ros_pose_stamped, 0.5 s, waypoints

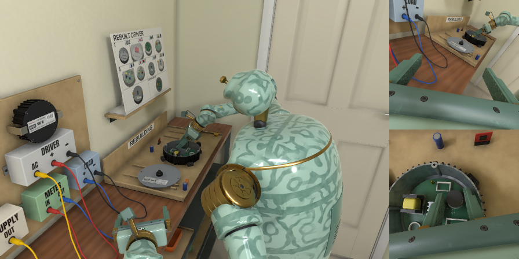R 585 -267 52, 55 28 -79, 46 -89 1, 34. L 329 301 147, 63 -75 -19, -75 -66 10, 110. Base. Camera -96 767 677, 46 -79 -40, -86 -51 3
right_pose: {position: {x: 0.5847, y: -0.2666, z: 0.0517}, orientation: {x: -0.919, y: -0.223, z: -0.318, w: 0.073}}
right_gripper: {position: 0.0343}
left_pose: {position: {x: 0.3286, y: 0.3008, z: 0.1474}, orientation: {x: 0.714, y: -0.288, z: 0.564, w: 0.299}}
left_gripper: {position: 0.1100}
base: {forward: 0.0000, left: 0.0000, turn_left: 0.000}

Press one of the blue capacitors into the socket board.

right_pose: {position: {x: 0.5641, y: -0.2441, z: 0.0824}, orientation: {x: -0.904, y: -0.268, z: -0.320, w: 0.094}}
left_pose: {position: {x: 0.3288, y: 0.3005, z: 0.1479}, orientation: {x: 0.714, y: -0.288, z: 0.564, w: 0.299}}
base: {forward: 0.0000, left: 0.0005, turn_left: 0.000}
